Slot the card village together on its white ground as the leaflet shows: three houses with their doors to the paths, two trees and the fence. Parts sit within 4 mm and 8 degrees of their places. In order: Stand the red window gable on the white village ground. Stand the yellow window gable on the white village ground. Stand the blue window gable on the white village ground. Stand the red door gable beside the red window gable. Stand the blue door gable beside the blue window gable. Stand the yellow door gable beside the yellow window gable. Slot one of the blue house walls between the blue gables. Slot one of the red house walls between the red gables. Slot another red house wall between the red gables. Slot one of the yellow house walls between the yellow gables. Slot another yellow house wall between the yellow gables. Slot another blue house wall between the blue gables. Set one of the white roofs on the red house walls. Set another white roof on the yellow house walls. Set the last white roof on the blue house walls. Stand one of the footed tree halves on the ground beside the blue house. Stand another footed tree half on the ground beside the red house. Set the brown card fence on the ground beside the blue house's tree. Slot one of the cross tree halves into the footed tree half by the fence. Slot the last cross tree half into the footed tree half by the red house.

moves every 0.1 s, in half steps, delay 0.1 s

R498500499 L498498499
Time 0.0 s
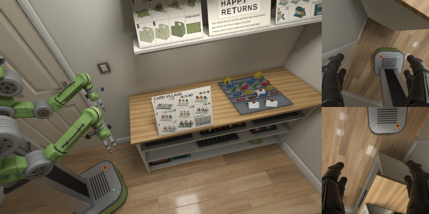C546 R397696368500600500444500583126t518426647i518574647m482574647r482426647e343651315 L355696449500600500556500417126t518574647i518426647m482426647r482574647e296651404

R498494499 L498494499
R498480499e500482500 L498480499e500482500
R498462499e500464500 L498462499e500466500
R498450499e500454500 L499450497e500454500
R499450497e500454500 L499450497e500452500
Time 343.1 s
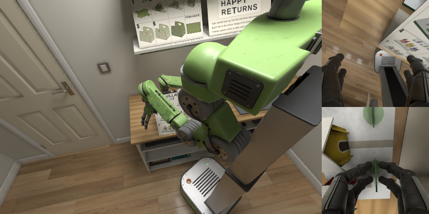C546 R487724465500600499523499403013t519486646i518515646m482515646r482486647e549638425 L469681393500600500580500560126t518574647i518426647m482426647r482574647e518636336

R503482499t500499500
R503464499
R503444499
R504430500
R512418511
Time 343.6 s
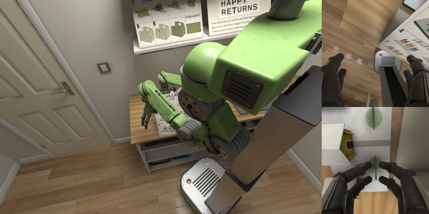C546 R487715465500600500523500403014t519485646i518515646m482515646r482485647e551640424 L469681393500600500580500560126t518574647i518426647m482426647r482574647e518636336

R526414524
R548434547
R568462565
R580484572
R585496572
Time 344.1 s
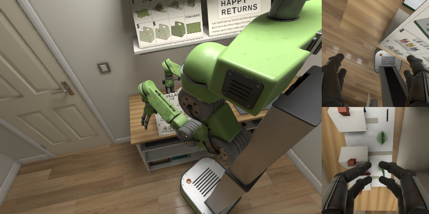C546 R499699477500600500523500403014t519485646i518515646m482515646r482485647e557640426 L469681393500600500580500560126t518574647i518426647m482426647r482574647e518636336

R586504570
R587506566501502498500
R590508561
R592510557
R594510554
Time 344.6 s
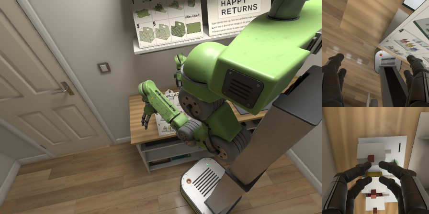C546 R522701495500600499522499402014t519485646i518515646m482515646r482485647e568642433 L469681393500600500580500560126t518574647i518426647m482426647r482574647e518636336

R595508552
R597508547500502500500
R598510541
R601510535
R604508530503502499500
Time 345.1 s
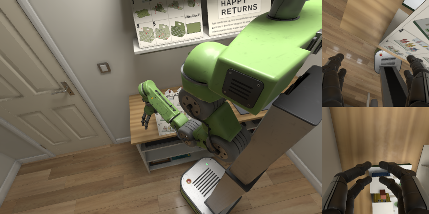C546 R549704508500600499521499402014t519485646i518515646m482515646r482485647e579643438 L469681393500600500580500560126t518574647i518426647m482426647r482574647e518636336

R605508524
R605510517
R608510512
R607510505501502498500
R606510498
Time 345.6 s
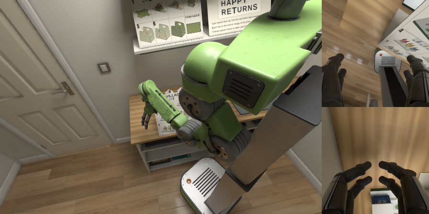C546 R578707514500600500520500402014t519485646i518515646m482515646r482485647e591646438 L469681393500600500580500560126t518574647i518426647m482426647r482574647e518636336

R607510491
R606510484
R606510477
R604508472501502498500
R602508466
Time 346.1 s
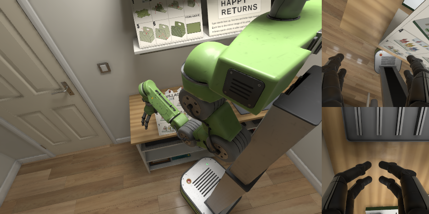C546 R607710510500600500519500402014t519485646i518515646m482515646r482485647e602649434 L469681393500600500580500560126t518574647i518426647m482426647r482574647e518636336

R600508461
R599508456
R596510452498502499500
R595508449
R593508444
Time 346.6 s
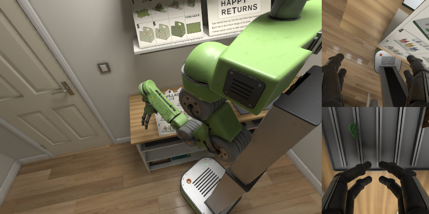C546 R634712499500600500518500402014t519485646i518515646m482515646r482485647e611651426 L469681393500600500580500560126t518574647i518426647m482426647r482574647e518636336

R590508440501502498500
R588508437
R585506438
R576506438
R567506442
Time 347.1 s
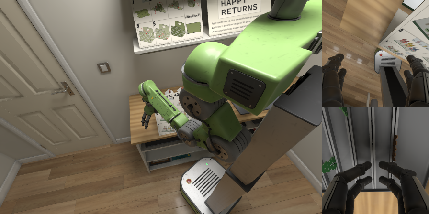C546 R658715483500600501517501401014t519485646i518515646m482515646r482485647e617653418 L469681393500600500580500560126t518574647i518426647m482426647r482574647e518636337

R556506450
R545506460
R530508472
R516510481
R507506490
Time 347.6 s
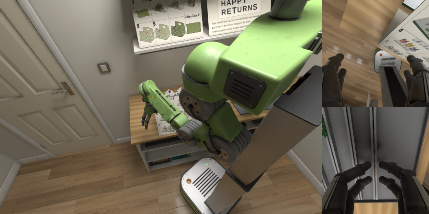C546 R670717473500600500517500401014t519485646i518515646m482515646r482485647e620654414 L469681393500600500580500560126t518574647i518426647m482426647r482574647e518636337

hold
hold
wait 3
R496498498
hold
hold
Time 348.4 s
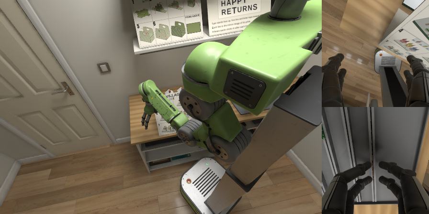C546 R671718472500600500517500401014t519485646i518515646m482515646r482485647e620654414 L469681393500600500580500560126t518574647i518426647m482426647r482574647e518636337

hold
R495510502
R487522507
R490530506
R496536500t500502500i500498500m500498500r500504499
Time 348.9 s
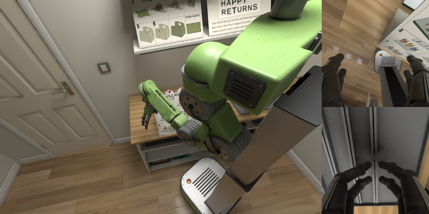C546 R669721474500600500517500401014t519485646i518515646m482515646r482485647e620654414 L469681393500600500580500560126t518574647i518426647m482426647r482574647e518636337

R499530497t500504500i500496500m500496500r500506499
R499520497t500504500i500496500
Rt500504500i500496500m500496500r500505500
Rt500504500i500496500m500496500r500504500
Rt500504500i500496500m500496500r500504500
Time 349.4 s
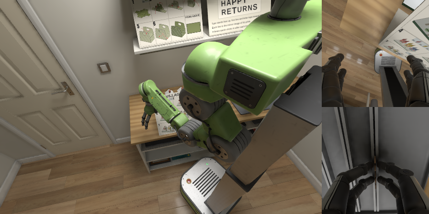C546 R669727474500600500517500401004t519490646i518510646m482511646r482491646e620655414 L469681393500600500580500560126t518574647i518426647m482426647r482574647e518636337

Rt500504500i500495500m500496500r500504500
Rt500502500i500499500m500499500r500501500
Rt500504498i500493497m500493497r500507497
Rt500509495i500485492m500486493r500515492
Rt500513493i500480489m500481490r500519489
R501496498i500482490
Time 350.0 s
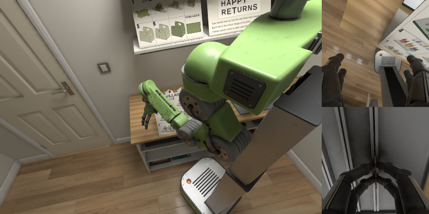C546 R669727474500600500517500401000t519494646i518507646m482507646r482494646e620655414 L469681393500600500580500560126t518574647i518426647m482426647r482574647e518636337

R501484498i500482491r500518491
R497470496t500511494
R482462495
R464462495
R454472495
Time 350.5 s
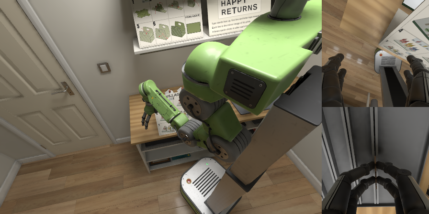C546 R666721473500600500517500401000t519494646i518507646m482507646r482494646e619655413 L469681393500600500580500560126t518574647i518426647m482426647r482574647e518636337

R451486495
R460500495
R475508496
R488506496
hold
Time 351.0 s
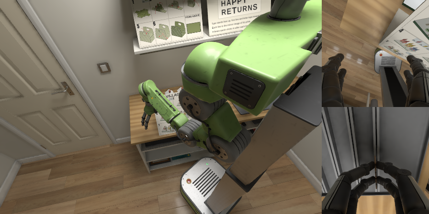C546 R656720473501600500517500401000t519494646i518507646m482507646r482494646e613656409 L469681393500600500580500560126t518574647i518426647m482426647r482574647e518636337

hold
hold
B500499500
B497493500
B491482500
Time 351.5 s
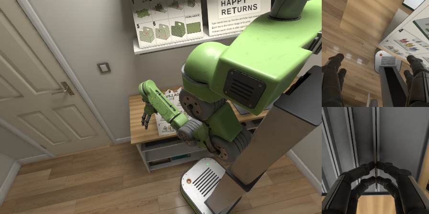C546 R656719473500600500517500401000t519494646i518507646m482507646r482494646e613656409 L469681393500600500580500560126t518574647i518426647m482426647r482574647e518636337

R504502500 B484470500
L513494500 B479460500
B475452500
B473448500
B474448500
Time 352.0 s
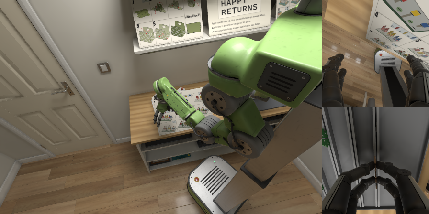C546 R679720476500600500517500401000t519494646i518507646m482507646r482494646e632656412 L491681397500600500580500560126t518574647i518426647m482426647r482574647e537636340

B476453500
B480461500
B485471500
B491483501
hold
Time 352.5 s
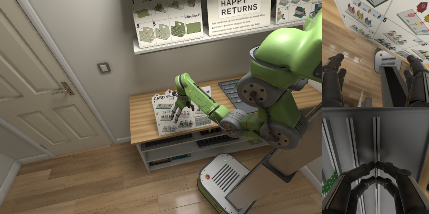C546 R703720481500600500517500401000t519494646i518507646m482507646r482494646e657656416 L516681401499600500580501560126t518574647i518426647m482426647r482574647e563636344

hold
hold
hold
hold
hold
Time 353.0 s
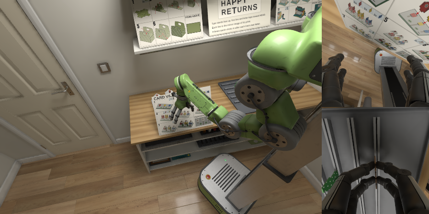C546 R702719481501600500517500401000t519494646i518507646m482507646r482494646e659656417 L514682401500600500580500560126t518574647i518426647m482426647r482574647e564636344

hold
hold
hold
hold
R491488504
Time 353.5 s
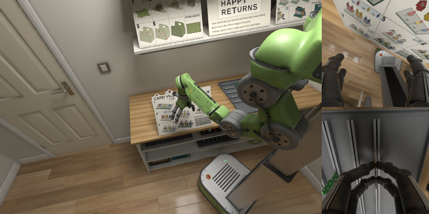C546 R702720481500600500517500401000t519494646i518507646m482507646r482494646e659656417 L515681401500600500580500560126t518574647i518426647m482426647r482574647e564636345

R483478512
R466480523
R447488534
R428494540
R416498543503500499500
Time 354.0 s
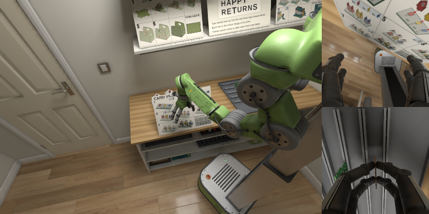C546 R693716487501600500517500401000t519494646i518507646m482507646r482494646e658656418 L516681401500600500580500560126t518574647i518426647m482426647r482574647e564636345

R408498541504498497500
R403498536
R401498531503498499500
R400498526
R397498517504500500500
